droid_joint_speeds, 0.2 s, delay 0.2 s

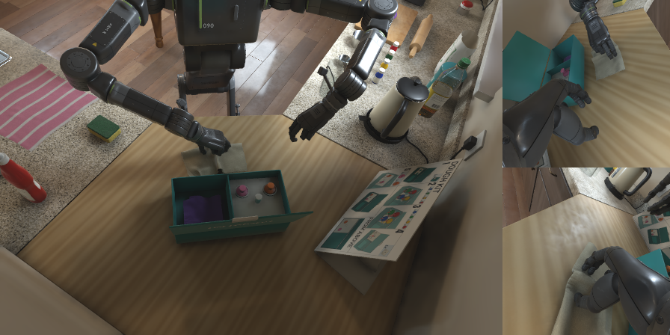R joints 74 42 -96 101 100 -45 -44, 393 -71 15, 1 1 -100, -4 100 1, 44, tips 15 18 124, 23 78 125, 6 77 125, -10 40 65, -21 39 58. L joints 102 58 -110 100 120 -50 -45, 452 213 143, 0 0 -100, -29 96 0, 44, tips 15 -17 124, 24 -76 126, 6 -76 125, -10 -40 66, -22 -39 59. Torso joints 393. Base. Camera 1045 -198 988, -49 22 -85, 22 97 12

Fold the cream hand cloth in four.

[-0.01, 0.04, 0.01, 0.02, 0.01, -0.01, -0.03, 0.85, -0.008, -0.038, 0.012, 0.002, 0.013, 0.003, 0.001, 0.010, 0.005, 0.000, 0.000, 0.000, 0.000, 0.000, 0.000, 0.00, 0.00, 0.00, 0.01, 0.00, 0.00, 0.01, 0.55, 0.000, 0.000, 0.000, 0.000, 0.000, 0.000, 0.000, 0.000, 0.000, 0.000, 0.000, 0.000, 0.000, 0.000, 0.000, 0.000, 0.000, 0.000, 0.00]
